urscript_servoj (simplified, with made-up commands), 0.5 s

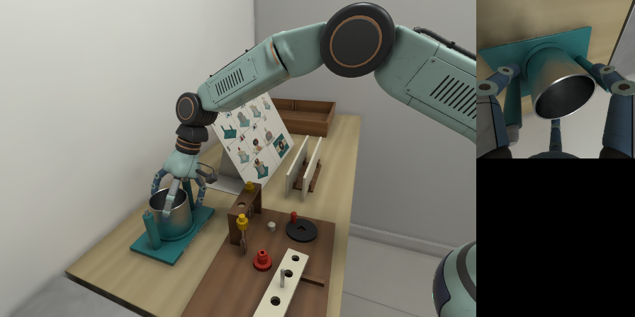R joints -13 48 65 23 48 -66, 649 236 86, 16 36 -92, 38 84 39, 123, tips 0 -69 146, 60 35 147, -60 35 147. Torso joints 287. Base. Camera 170 538 498, 56 -68 -48, -79 -61 -6
servoj([-0.2316, 0.8419, 1.1296, 0.3932, 0.8396, -1.1500])
rq_move(35)
set_thumb([0.000, -0.069, 0.146])
set_index([0.060, 0.035, 0.147])
set_middle([-0.060, 0.035, 0.147])
set_torso([0.287])
set_base([0.000, 0.000, 0.0000])

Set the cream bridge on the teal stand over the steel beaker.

servoj([-0.2412, 0.7894, 1.1249, 0.3473, 0.9079, -1.0787])
rq_move(72)
set_thumb([0.000, -0.058, 0.147])
set_index([0.051, 0.029, 0.147])
set_middle([-0.052, 0.029, 0.147])
